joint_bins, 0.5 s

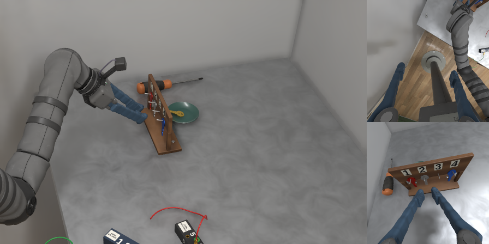R joints 26 -4 -13 93 109 110 13, 651 -259 57, 51 -50 -70, -70 -72 0, 20. L joints 164 -4 -147 103 -27 73 172, 415 22 379, 0 0 -100, -40 -92 0, 124. Camera -382 -872 1069, 69 32 -65, 47 -88 6

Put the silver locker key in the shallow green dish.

131 130 130 123 133 123 131 42 128 128 128 128 128 128 128 255
